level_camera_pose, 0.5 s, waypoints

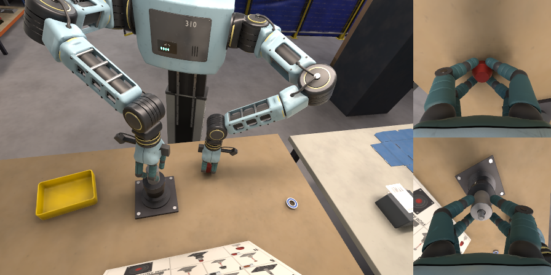R -100 528 347, 0 100 0, 20 0 98, 25, tips 19 -20 131, 19 21 131, -19 21 131, -19 -21 131. L 82 679 476, -1 100 0, -9 0 -100, 10, tips 19 13 130, 19 -13 130, -19 -15 130, -19 14 130. Base. Camera 1544, 8 73 68, 99 -11 0
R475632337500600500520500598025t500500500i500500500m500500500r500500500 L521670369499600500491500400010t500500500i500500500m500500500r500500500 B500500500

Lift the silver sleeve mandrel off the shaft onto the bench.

R475632337500600500520500598000t500516494i500477491m500477491r500523491 L520670369499600500492500400047t499519501i500482501m500486501r500515501
